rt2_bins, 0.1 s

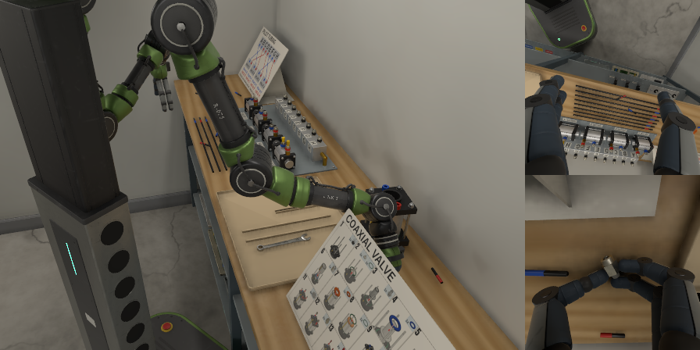R 338 -628 865, 1 0 -100, 51 86 1, 6, tips 0 -13 128, 12 15 130, -12 4 129. L 414 319 1123, 0 0 -100, 42 91 0, 126, tips 0 75 145, 12 -74 147, -12 -74 147. Base. Camera -518 -900 1780, 65 52 -55, 63 -78 1

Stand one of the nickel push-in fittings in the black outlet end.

0 129 129 131 128 128 128 255 128 128 128 128 128 128 128 128 128 128 128 128 128 128 128 0 128 128 128 128 128 128 128 128 128 128 128 128
